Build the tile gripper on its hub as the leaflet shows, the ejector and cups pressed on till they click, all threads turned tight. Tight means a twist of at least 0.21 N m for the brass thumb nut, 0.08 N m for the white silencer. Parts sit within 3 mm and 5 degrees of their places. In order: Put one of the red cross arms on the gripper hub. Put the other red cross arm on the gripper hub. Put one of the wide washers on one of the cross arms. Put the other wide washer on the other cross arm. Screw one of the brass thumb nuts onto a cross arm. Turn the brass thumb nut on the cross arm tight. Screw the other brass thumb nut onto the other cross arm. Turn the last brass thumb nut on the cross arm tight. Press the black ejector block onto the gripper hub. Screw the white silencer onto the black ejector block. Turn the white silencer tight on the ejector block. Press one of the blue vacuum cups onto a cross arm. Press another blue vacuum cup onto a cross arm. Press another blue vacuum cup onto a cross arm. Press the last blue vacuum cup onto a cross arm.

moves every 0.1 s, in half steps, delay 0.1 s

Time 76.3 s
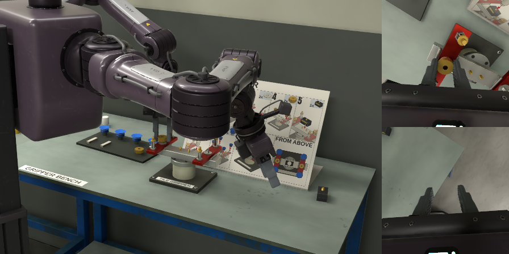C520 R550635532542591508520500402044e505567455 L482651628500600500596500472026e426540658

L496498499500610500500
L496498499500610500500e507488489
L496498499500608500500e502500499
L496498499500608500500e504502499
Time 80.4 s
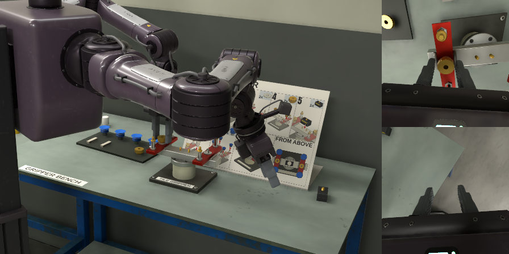C520 R550635532542591508520500402044e505567455 L482651628500600500590500457037e424553664

L497498499500390500500e505498496
L496500501500392500500e505496496
L496500501500392500500e505498496
L498500501500390500500e502500499
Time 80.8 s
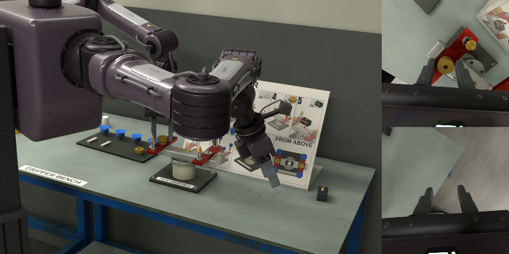C520 R550635532542591508520500402044e505567455 L482651628500600500593500537037e424553664

L498498501500390500500e502502499
L497498499500390500500e505496496
L497498499500390500500
L497498499500392500500e501508502
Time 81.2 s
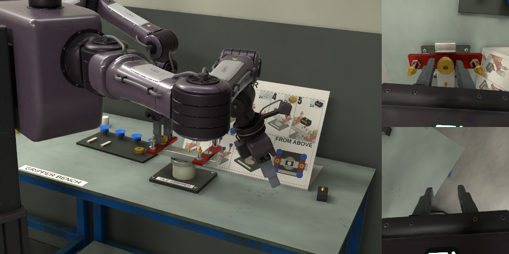C520 R550635532542591508520500402044e505567455 L482651628500600500534500594037e424553664

L496500501500392500500e500496500
L496500501500390500500
L497498499500416500500
L496498501500460500500
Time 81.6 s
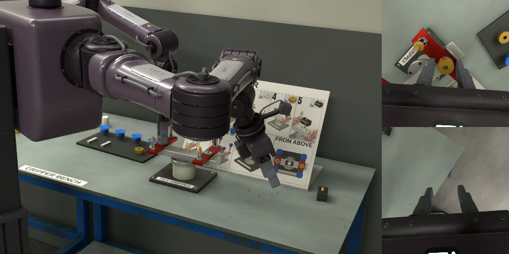C520 R550635532542591508520500402044e505567455 L482651628500600500461500592037e424555665

hold
hold
L497500499500500500463
hold
hold
